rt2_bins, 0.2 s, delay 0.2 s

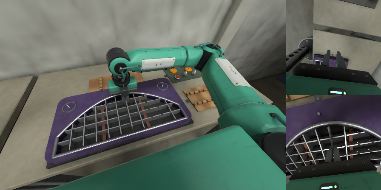R 445 -31 939, -1 1 -100, 0 -100 -1, 3. L 414 483 1106, 0 0 -100, 100 0 0, 22. Base. Head -17 50. Camera 128 -20 1345, 61 -19 -77, -29 -96 0

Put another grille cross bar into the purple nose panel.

0 128 128 121 128 128 128 255 128 128 128 128 128 128 205 128 128 128 128 128
